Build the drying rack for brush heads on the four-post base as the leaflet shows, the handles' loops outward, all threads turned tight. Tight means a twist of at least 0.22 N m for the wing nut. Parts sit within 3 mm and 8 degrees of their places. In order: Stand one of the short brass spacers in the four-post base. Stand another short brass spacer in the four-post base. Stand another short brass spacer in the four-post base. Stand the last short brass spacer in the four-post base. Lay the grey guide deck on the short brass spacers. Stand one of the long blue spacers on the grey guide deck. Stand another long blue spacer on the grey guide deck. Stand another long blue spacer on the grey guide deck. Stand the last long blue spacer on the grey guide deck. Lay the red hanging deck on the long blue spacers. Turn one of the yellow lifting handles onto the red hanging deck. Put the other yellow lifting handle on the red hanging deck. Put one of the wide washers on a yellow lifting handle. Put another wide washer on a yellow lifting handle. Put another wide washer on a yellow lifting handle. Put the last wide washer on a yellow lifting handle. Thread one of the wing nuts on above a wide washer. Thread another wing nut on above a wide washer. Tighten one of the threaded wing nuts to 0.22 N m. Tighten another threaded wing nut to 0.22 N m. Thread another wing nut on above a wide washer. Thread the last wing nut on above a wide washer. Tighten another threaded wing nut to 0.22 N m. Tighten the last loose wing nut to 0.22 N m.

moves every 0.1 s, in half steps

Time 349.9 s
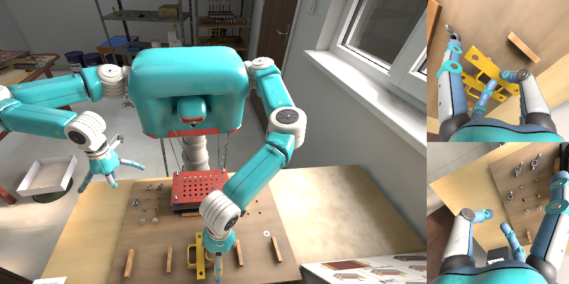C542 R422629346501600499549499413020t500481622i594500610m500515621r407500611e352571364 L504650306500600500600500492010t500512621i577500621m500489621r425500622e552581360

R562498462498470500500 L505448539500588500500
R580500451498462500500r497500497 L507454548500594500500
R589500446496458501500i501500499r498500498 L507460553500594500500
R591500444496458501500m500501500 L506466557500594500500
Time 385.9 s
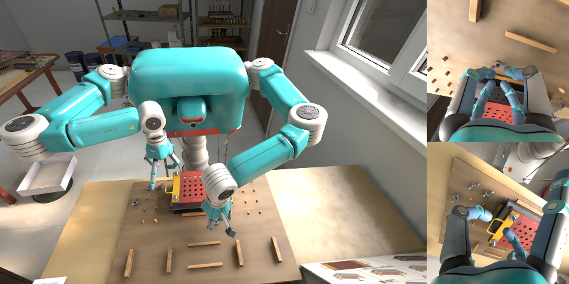C542 R458631364501600500598499481030t500478611i596500609m500521611r405500610e389579342 L503647329498599512463511408022t500522622i514500621m500486621r486500621e564580361

L500500502t500494499i496500498m500503498r503500498
Lr504500498
Lt500502501i504500501m500497501r497500501
Lt500502502i508500503m500494503r494500503
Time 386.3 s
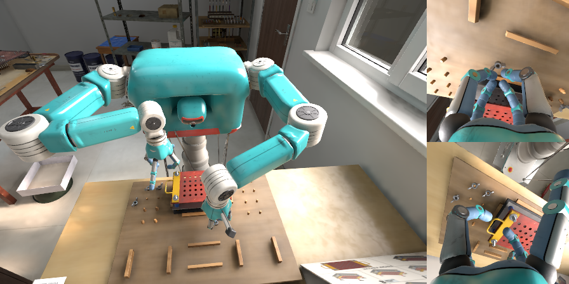C542 R458631364501600500598499481030t500478611i596500609m500521611r405500610e389579342 L503648329498599512463511408016t500517621i511500620m500488620r487500620e564580361

Rt500494505i497500503m500506505r501500501
Rt500479513i490500508m500522513r509500507 Lm500496502
Rt500465513i482500512m500535513r517500511
Rt500460507i479500512m500541507r520500511
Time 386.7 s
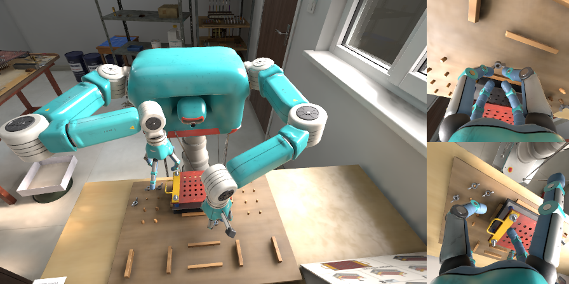C542 R458631364501600500598499481066t500460623i588500615m500539623r412500615e389579342 L503648329498599512463511408024t500519623i519500623m500482623r482500623e564580361

Rt500468500m500530501r515500508
Rt500481498m500521498
hold
Rt500497499
